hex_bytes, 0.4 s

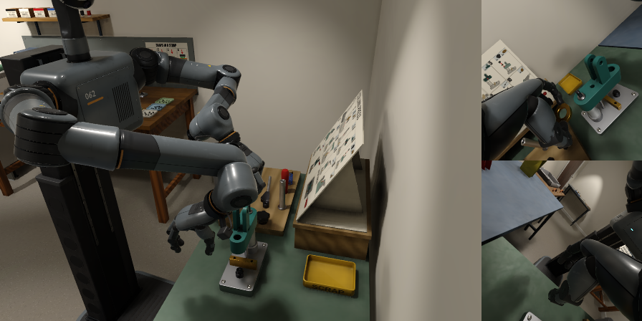R -134 571 621, -4 99 14, -97 -7 23, 56, tips 17 11 123, 27 83 125, 6 83 125, -13 40 67. L -3 556 827, 0 100 -6, -88 3 48, 19, tips 17 -21 108, 26 -70 109, 6 -45 64, -14 -42 56. Base. Camera 742, -2 48 87, 100 4 0

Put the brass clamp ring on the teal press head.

80080080080080080069F800800800800800800800800800800800800A0C6C27C67D97896DFF5B800800800800800800800800800800800800800800800
